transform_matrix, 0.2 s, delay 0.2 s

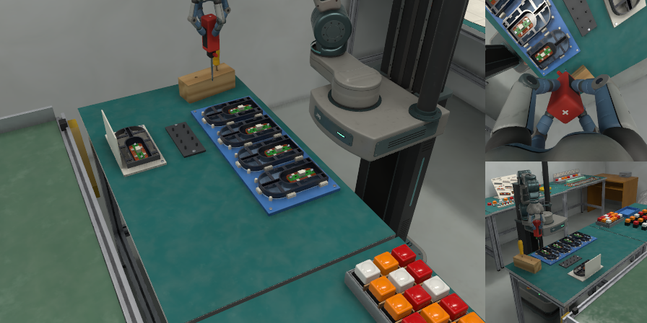R 363 -347 1079, 0 -1 -100, 15 -99 1, 35, tips 0 -27 156, 26 0 157, 0 27 157, -28 0 157. Base. Camera 936 941 1675, -37 -69 -62, -88 47 -1
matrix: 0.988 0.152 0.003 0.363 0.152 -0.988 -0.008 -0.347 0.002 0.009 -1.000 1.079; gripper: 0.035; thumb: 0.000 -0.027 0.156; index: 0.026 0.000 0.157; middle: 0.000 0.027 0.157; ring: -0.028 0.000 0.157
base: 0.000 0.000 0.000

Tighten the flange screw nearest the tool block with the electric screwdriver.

matrix: 0.983 0.182 0.003 0.347 0.182 -0.983 -0.003 -0.267 0.002 0.003 -1.000 1.045; gripper: 0.020; thumb: 0.000 -0.006 0.145; index: -0.008 0.000 0.137; middle: 0.000 -0.005 0.138; ring: 0.006 0.000 0.137
